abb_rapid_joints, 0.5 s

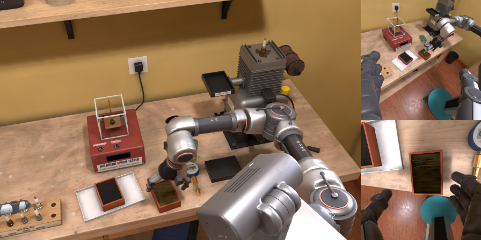R joints 82 31 -81 105 -108 86 -5, 531 -75 986, 26 11 -96, -20 -97 -16, 100, tips 0 -60 145, 23 58 146, 0 58 147, -23 58 147. L joints 61 69 -11 92 -55 94 -112, 454 377 1364, 34 -81 -48, -87 -46 16, 126, tips 0 76 145, 23 -74 147, 0 -74 147, -23 -74 147. Torso joints 713. Base. Camera -160 318 2012, 62 -41 -68, -56 -83 -1
T_ROB_R: MoveAbsJ [82.0,30.8,-80.9,104.6,-108.2,86.0,-4.6], vmax, fine, tool0;
T_ROB_R: g_MoveTo 99.6;
T_ROB_R: Set_thumb [0.0,-59.6,144.8];
T_ROB_R: Set_index [23.0,57.7,146.4];
T_ROB_R: Set_middle [0.0,57.7,146.7];
T_ROB_R: Set_ring [-23.0,57.8,146.7];
T_ROB_L: MoveAbsJ [61.1,69.5,-11.0,92.4,-54.9,94.5,-111.6], vmax, fine, tool0;
T_ROB_L: g_MoveTo 126.1;
T_ROB_L: Set_thumb [0.0,75.7,144.9];
T_ROB_L: Set_index [23.0,-74.1,146.5];
T_ROB_L: Set_middle [0.0,-74.1,146.5];
T_ROB_L: Set_ring [-23.0,-74.1,146.5];
Set_torso [713.4];
Set_base [0.0,0.0,0.0];

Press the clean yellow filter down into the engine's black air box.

T_ROB_R: MoveAbsJ [81.1,30.8,-81.5,103.9,-108.4,85.6,-5.3], vmax, fine, tool0;
T_ROB_R: g_MoveTo 100.8;
T_ROB_R: Set_thumb [0.0,-59.9,144.8];
T_ROB_R: Set_index [23.0,58.1,146.4];
T_ROB_R: Set_middle [0.0,58.0,146.6];
T_ROB_R: Set_ring [-23.0,58.1,146.6];
T_ROB_L: MoveAbsJ [61.2,69.4,-11.1,92.3,-55.0,94.5,-111.6], vmax, fine, tool0;
